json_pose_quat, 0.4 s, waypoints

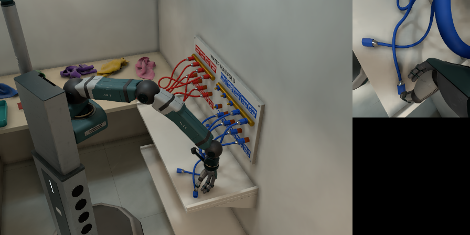R 284 -531 813, -61 11 -78, 78 -8 -62, 42, tips 15 19 125, 21 75 125, 4 75 126. Base. Camera -603 -1246 2046, 58 56 -59, 70 -72 0
{"arm": {"position": [0.284, -0.531, 0.813], "rotation": [0.260, -0.706, -0.627, 0.203], "gripper": 0.042, "thumb": [0.015, 0.019, 0.125], "index": [0.021, 0.075, 0.125], "middle": [0.004, 0.075, 0.126]}, "base": [0.000, 0.000, 0.000]}

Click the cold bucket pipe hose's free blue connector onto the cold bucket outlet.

{"arm": {"position": [0.284, -0.529, 0.840], "rotation": [0.173, -0.760, -0.587, 0.219], "gripper": 0.040, "thumb": [0.015, 0.018, 0.124], "middle": [0.004, 0.074, 0.126]}}
